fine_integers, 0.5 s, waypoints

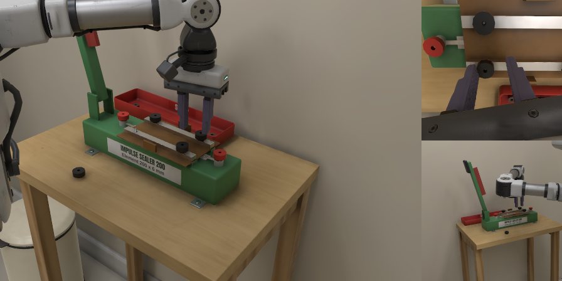R 719 -4 114, 0 0 -100, -7 100 0, 36. Base. Camera 76 -327 487, 79 36 -49, 43 -90 5
71931,-355,11354,1100,-31393,-3,3615,0,0,0

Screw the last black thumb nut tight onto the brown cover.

63096,10487,12245,10107,-29737,40,3613,-2,-3,-2
